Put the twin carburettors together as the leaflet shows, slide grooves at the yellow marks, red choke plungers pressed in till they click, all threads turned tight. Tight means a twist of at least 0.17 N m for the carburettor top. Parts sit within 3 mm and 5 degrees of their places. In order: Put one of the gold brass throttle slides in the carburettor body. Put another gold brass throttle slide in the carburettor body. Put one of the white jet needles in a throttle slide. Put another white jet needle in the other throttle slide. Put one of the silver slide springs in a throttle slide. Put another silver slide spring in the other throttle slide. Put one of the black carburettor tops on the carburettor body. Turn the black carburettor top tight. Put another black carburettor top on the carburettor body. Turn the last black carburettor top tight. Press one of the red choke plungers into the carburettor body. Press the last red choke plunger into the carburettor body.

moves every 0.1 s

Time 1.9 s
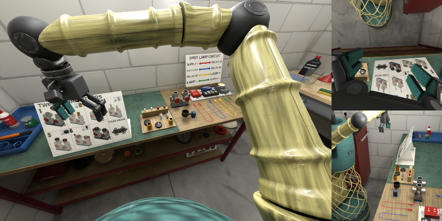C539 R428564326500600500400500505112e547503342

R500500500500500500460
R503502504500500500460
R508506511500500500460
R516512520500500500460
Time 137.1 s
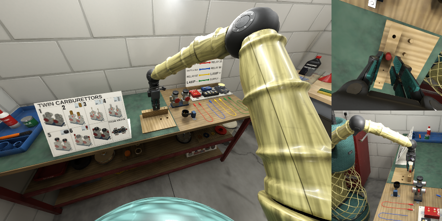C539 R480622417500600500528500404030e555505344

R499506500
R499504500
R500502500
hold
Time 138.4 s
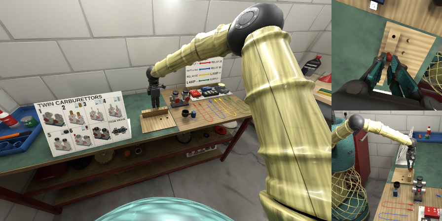C539 R480616417500600500528500404014e556503343

R510461512
R519465523
R527470533
R531475538
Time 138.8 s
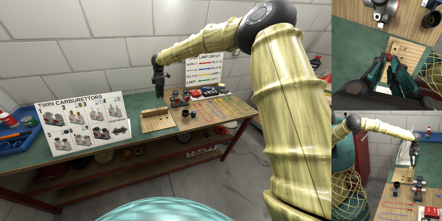C539 R490601429500600500528500404014e561502342

R532478539
R532479539e504511507
R530483537
R521500526
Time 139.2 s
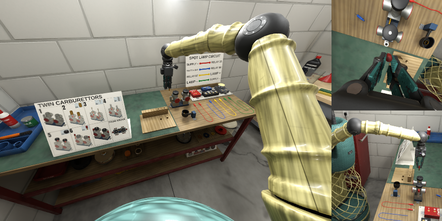C539 R503593445500600499528500404014e564508345

R512519514
R504523506
R501517501
R499510499
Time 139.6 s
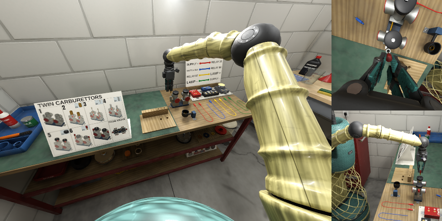C539 R505602447500600500528500404014e564513348

R500506499
R500504500
R500502500
hold
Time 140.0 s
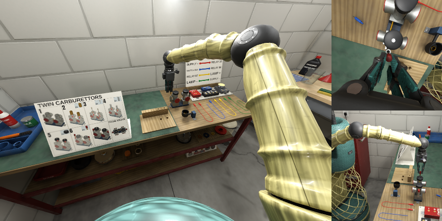C539 R505603447500600500528500404014e564513348

hold
hold
hold
R500510499
R500519499
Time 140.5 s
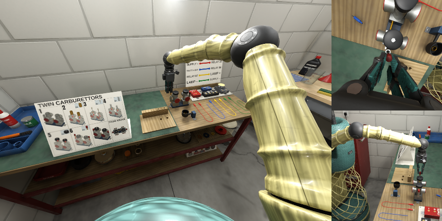C539 R505606447500600500528500404014e565514349

R500518500
R500511500
R500507499
R500506499
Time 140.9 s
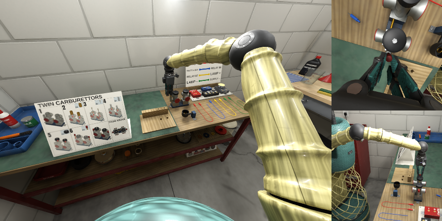C539 R505611447500600500528500404014e565516350

R500508500
R500507500
hold
R499501499
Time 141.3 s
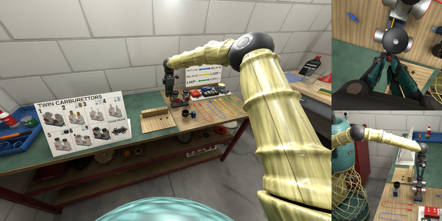C539 R505613447500600500528500404014e565517350

hold
hold
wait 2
R500503500
R500507500
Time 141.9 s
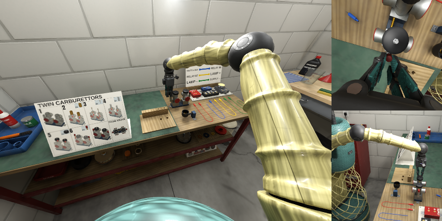C539 R505614447500600500528500404014e565518350

R500509500
R500509499
R500512499
R500515499
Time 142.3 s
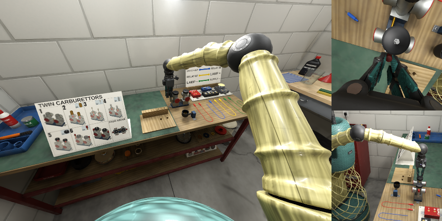C539 R505615448501600501528501404014e564519351

R500516499
R500518499
hold
hold
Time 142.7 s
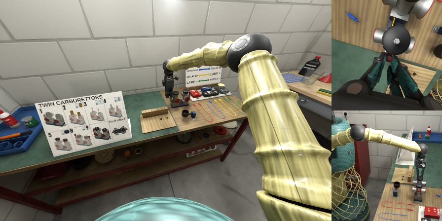C539 R505616448502600501528501404014e564519352

hold
R500513500499500501500
R500510500
R500507500
R500504500
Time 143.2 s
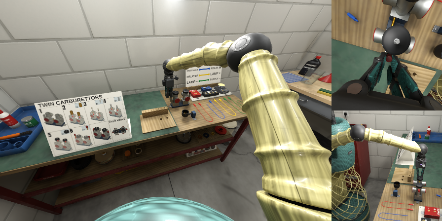C539 R505615448502600501528501404014e564518351

R500502500500500500500
R500500500
R500499500
R500498500
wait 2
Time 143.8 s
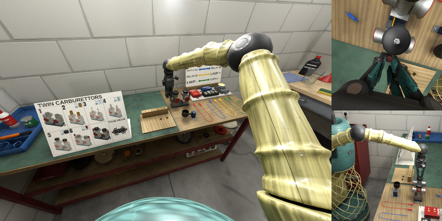C539 R505615447501600501528501404014e564518350

R499498500500500500510
hold
R500498499
R500500499
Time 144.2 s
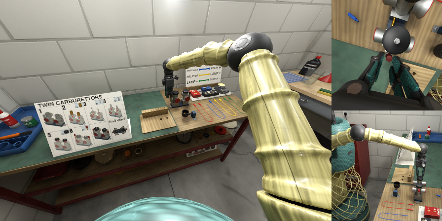C539 R504615447501600501528501404025e564518350

hold
hold
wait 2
R500490500499500501500
R500479500499500501540
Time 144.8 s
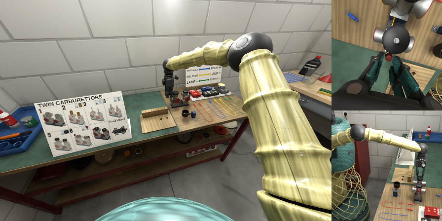C539 R504614447501600500528500404025e564518350

R500467499500500501540e500486493
R500461496500500501540e500481490
R502461487500500500540
R505469478500500500540
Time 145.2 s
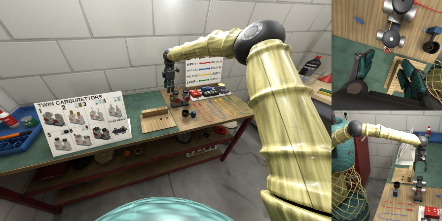C539 R505598445500600500528500404079e566509346

R506480477499500500533
R504490483
R501497492
R500500497
